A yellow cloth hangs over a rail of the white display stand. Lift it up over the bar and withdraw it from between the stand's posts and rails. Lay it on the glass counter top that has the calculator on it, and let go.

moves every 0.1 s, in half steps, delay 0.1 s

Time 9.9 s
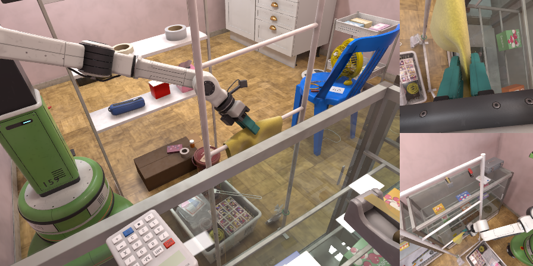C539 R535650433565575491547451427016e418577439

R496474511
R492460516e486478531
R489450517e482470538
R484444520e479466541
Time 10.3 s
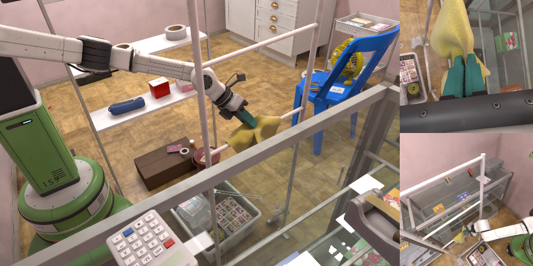C539 R533644435566575492547450427006e417575442

R483424524
R478408524
R477402523
R476400525e471444545
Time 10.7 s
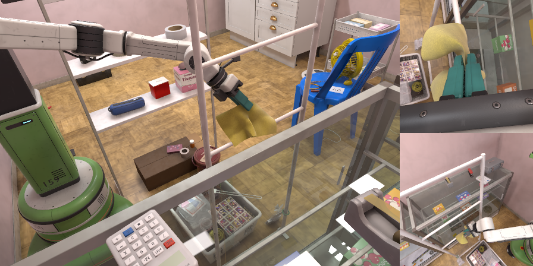C539 R529625441566575492547450427006e410564454

R476402525e473444539
R480416520e476454530
R484436513e482466521
R493464508
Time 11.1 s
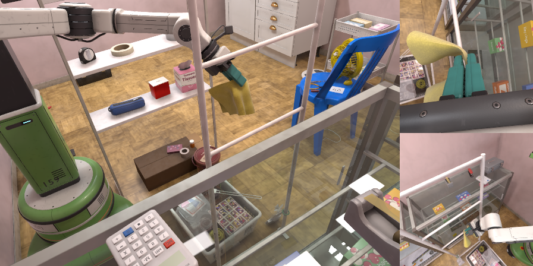C539 R524607445566575491547450427006e404554461

hold
R500498500
hold
hold
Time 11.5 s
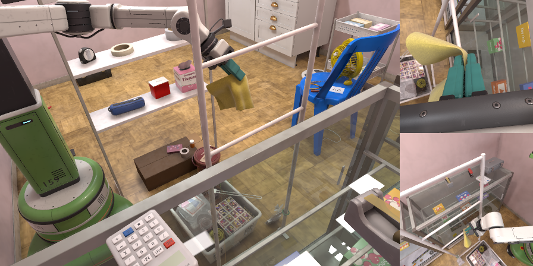C539 R524605445566575491547450427006e404553461

hold
hold
hold
hold
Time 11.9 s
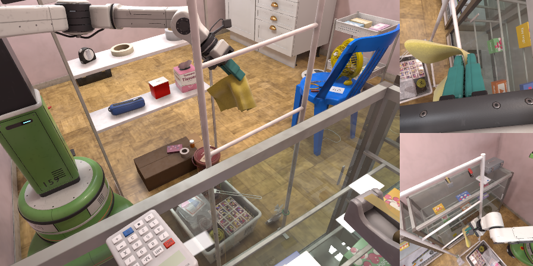C539 R524605445566575491547450427006e404553461

hold
hold
hold
hold
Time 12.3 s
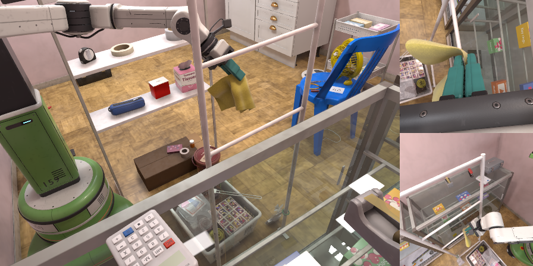C539 R524605445566575491547450427006e404553461

hold
hold
hold
hold
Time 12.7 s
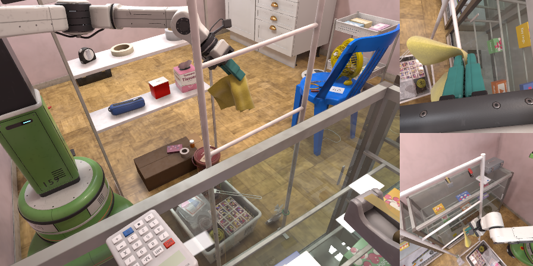C539 R524605445566575491547450427006e404553461

hold
hold
hold
hold
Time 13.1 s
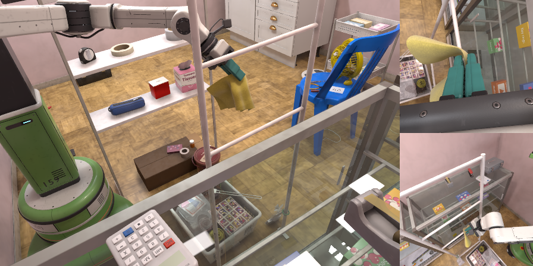C539 R524605445566575491547450427006e404553461

hold
hold
hold
hold
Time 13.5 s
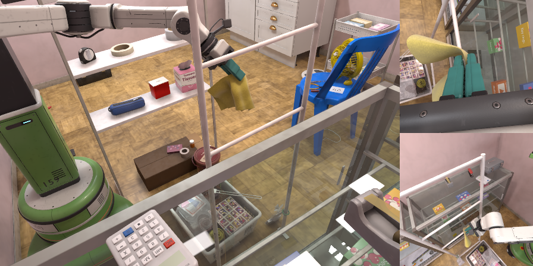C539 R524605445566575491547450427006e404553461

hold
hold
hold
hold
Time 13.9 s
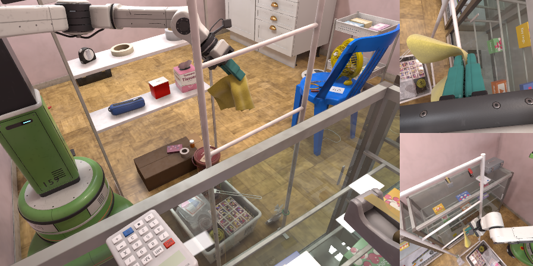C539 R524605445566575491547450427006e404553461

hold
hold
hold
R482500498
R458500493499500497500
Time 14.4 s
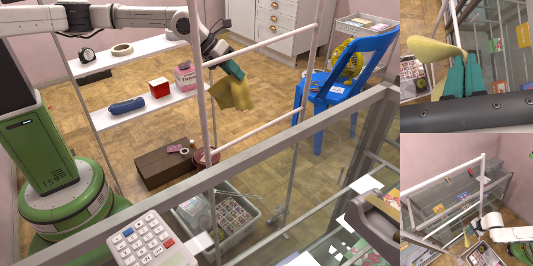C539 R524605445566575491547450427006e403553462

R429498489497500497500
R406498483496500494500e409506533
R395498479494500493500e395506532
R390498475493500491500
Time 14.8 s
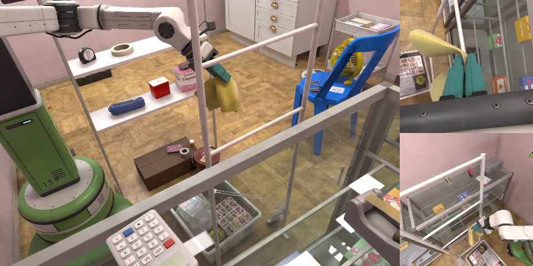C539 R507605442569572490546447428006e384554468

R393498467493500491500
R396498458493502491500
R403500445493502491500
R411498434493500491500
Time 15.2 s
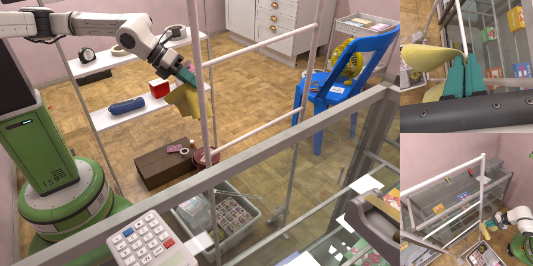C539 R485605435574566487541440431006e361560469

R424496421493500491500
R437494411493500491500
R453488400493500491500e475550474
R472478396493500489500e501550475
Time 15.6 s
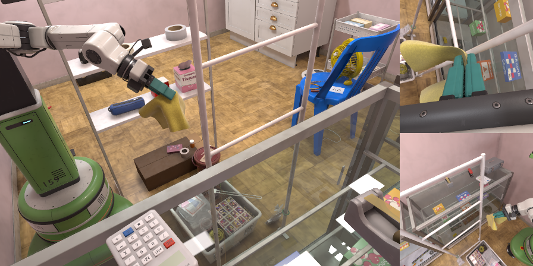C539 R470604417578560484537434435006e350570464

R489460402493500489500e524552475
R501440409493500489500e545552476
R515424418493500489500e571542479
R525416426493500489500e590530482
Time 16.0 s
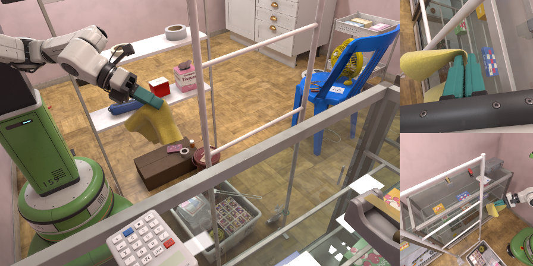C539 R468593397583552481531428438006e359580459

R533412433493500489500e604516483
R540412438495500490500e618504481
R551416442496498492500
R560422445496496492500
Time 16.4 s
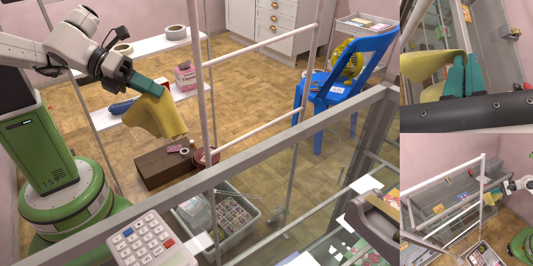C539 R476575382586546479527424441006e385581456

R575438451500492494500
R587454455503490497500
R597472461507488498500
R603488467508486501500
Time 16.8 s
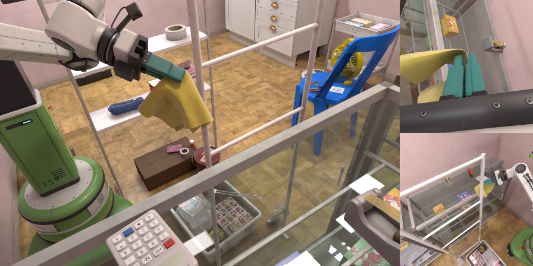C539 R491564373588544483528423442006e406575450

R608498473506486500500
R608506473506488500500
R606516473508488501500
R602526471508488501500
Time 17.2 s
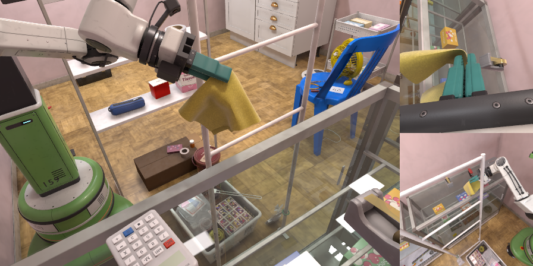C539 R516563366589546495535427441006e429567435

R596540469506490502500
R591554465504494506500
R584564463504498508500
R577570464502500507500
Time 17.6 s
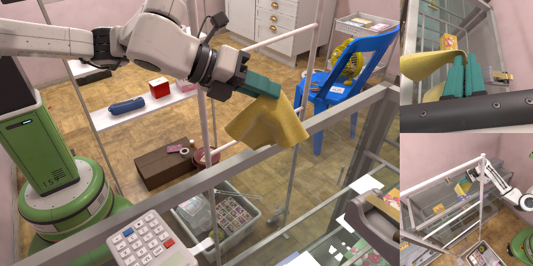C539 R534571359588548502540430441006e437565424

R570574466501500509500
R564574466501500509500
R556570469501500509500
R551566472502502507500
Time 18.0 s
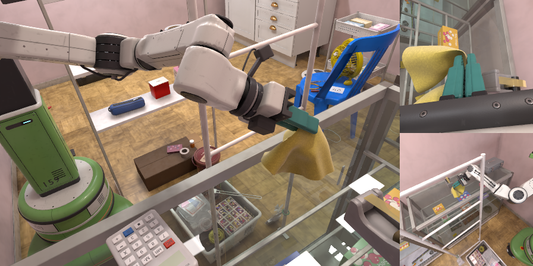C539 R550585351584554503545433441006e444565410

R545560476500502506500
R539554480501500504500
R530540488501500503500
R519524494501500503500
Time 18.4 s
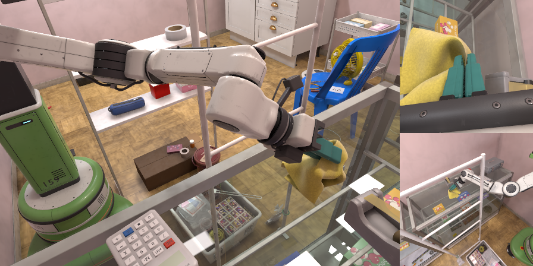C539 R560599344581558503548436441006e448564395

R508512501
hold
R499502502
hold
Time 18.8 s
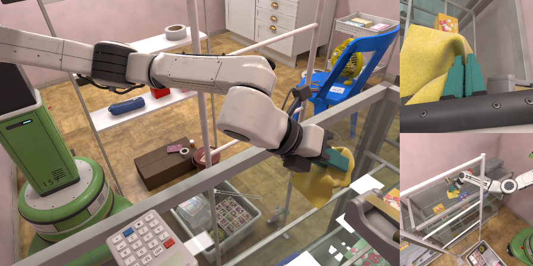C539 R562601344581559503549436440006e449563394

hold
R500500500500500500522
hold
hold
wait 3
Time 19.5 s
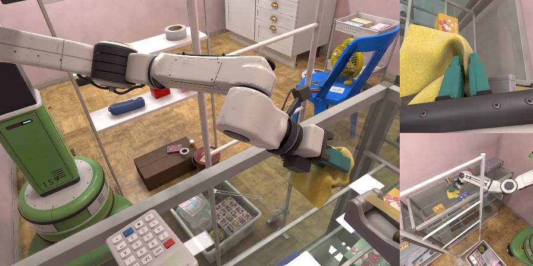C539 R562602344581559503549436441023e449563394

R499498502
R496490501
R489478500500500500540
R481464499500500500540
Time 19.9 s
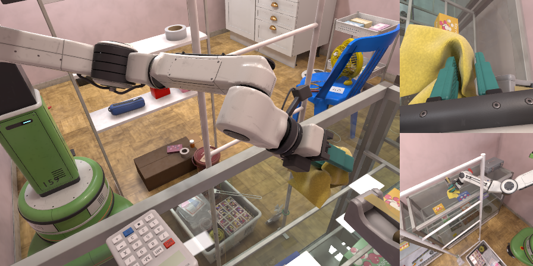C539 R562601344581559503549436441028e449563394

R474450501500500500540e500486528
R472438500500500500540
R472430500500500500540
R475436497500500500540
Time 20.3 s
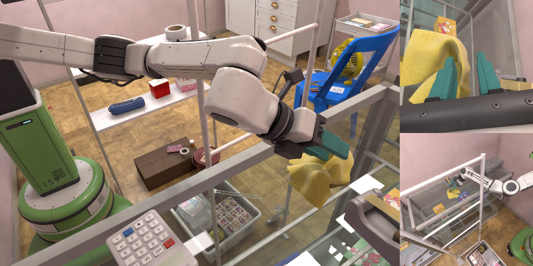C539 R557591344581559503549436440036e449561399

R479448499500500500540
R487468500500500500540
hold
hold
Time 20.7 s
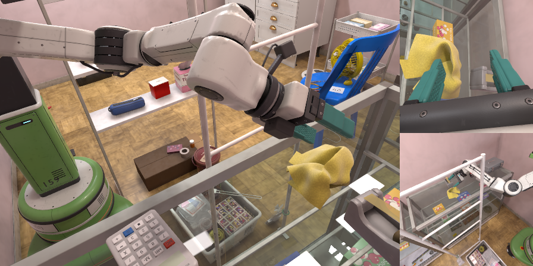C539 R553580344581559503548436440076e449558403

hold
hold
hold
hold
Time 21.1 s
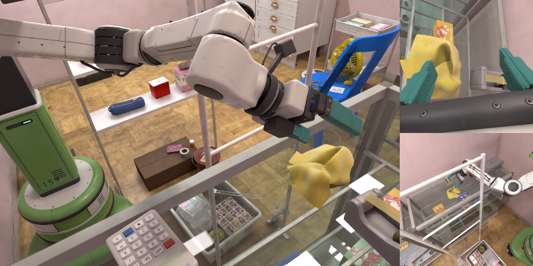C539 R553580344581559503549436440094e449558403

hold
hold
hold
hold
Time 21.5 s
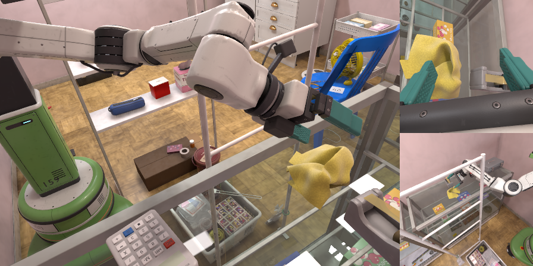C539 R553580344581559503549436440094e449558403

hold
hold
hold
hold
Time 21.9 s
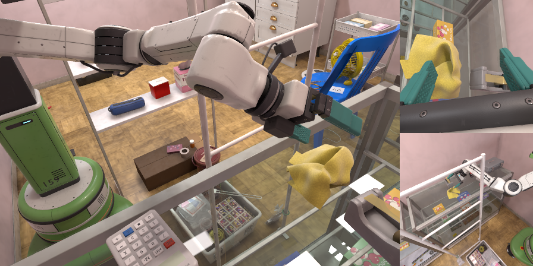C539 R553580344581559503549436440094e449558403

done
